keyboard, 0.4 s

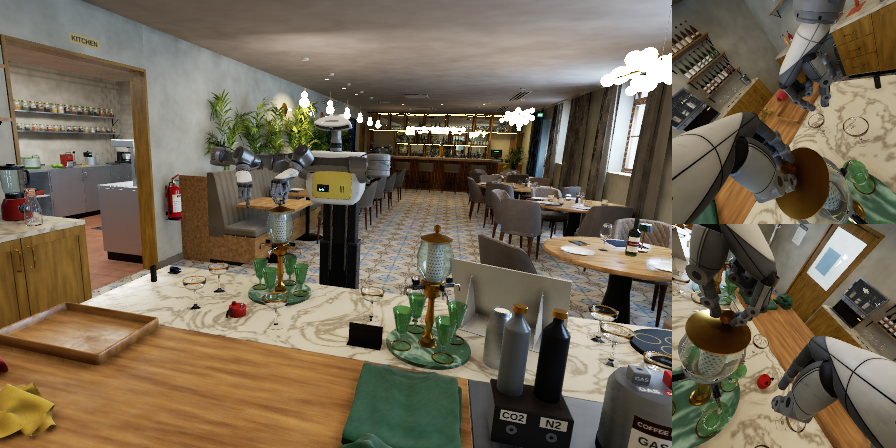R -383 289 1750, 0 100 -1, 24 -1 -97, 4, tips 16 36 134, 17 65 135, 7 47 80, -11 43 72. L -238 269 1738, -2 100 -6, 73 5 68, 14, tips 16 -33 134, 26 -62 135, 7 -65 135, -11 -47 60. Base. Camera 702, 1 21 98, 100 -3 0

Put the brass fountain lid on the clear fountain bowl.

R> x1 L> z3 thumb 1 12 3 index 1 -10 2 middle 0 -4 1
